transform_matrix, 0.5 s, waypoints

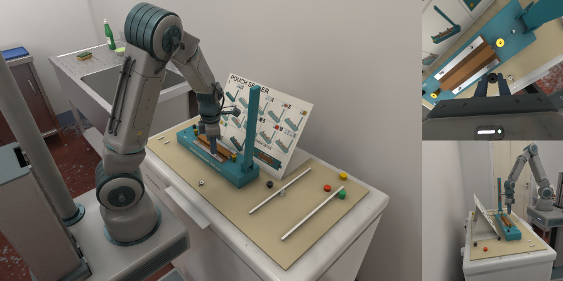R 429 85 120, 0 0 -100, -53 -85 0, 22. Base. Camera -73 -601 764, 48 66 -58, 78 -62 -6
matrix: 0.851 -0.525 0.000 0.429 -0.525 -0.851 -0.005 0.085 0.003 0.004 -1.000 0.120; gripper: 0.022
base: 0.000 0.000 0.000

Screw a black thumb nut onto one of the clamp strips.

matrix: 0.889 -0.457 0.000 0.444 -0.457 -0.889 -0.005 0.087 0.002 0.004 -1.000 0.111; gripper: 0.014
